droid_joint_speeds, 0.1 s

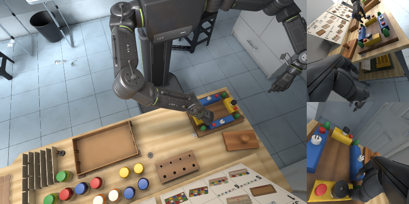R joints 87 18 -119 90 66 -25 29, 502 48 39, 0 0 -100, 48 88 0, 18, tips 13 18 104, 12 60 105, 5 37 62, -8 34 55, -18 32 50. L joints 79 76 -104 72 136 -56 -85, 473 466 76, 0 0 -100, -51 86 0, 26, tips 13 -12 105, 13 -65 105, 5 -37 62, -8 -33 55, -18 -33 50. Torso joints 675. Base. Camera 695 -289 845, -42 14 -90, 33 94 -1

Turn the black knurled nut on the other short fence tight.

[-0.16, 0.05, 0.19, 0.33, -0.55, -0.32, 0.47, 0.78, 0.000, 0.000, 0.000, 0.000, 0.000, 0.000, 0.000, 0.000, 0.000, 0.000, 0.000, 0.000, 0.000, 0.000, 0.000, 0.00, 0.01, 0.00, 0.00, 0.01, 0.00, -0.01, 0.68, 0.000, 0.000, 0.000, 0.000, 0.000, 0.000, 0.000, 0.000, 0.000, 0.000, 0.000, 0.000, 0.000, 0.000, 0.000, 0.000, 0.000, 0.000, 0.00]
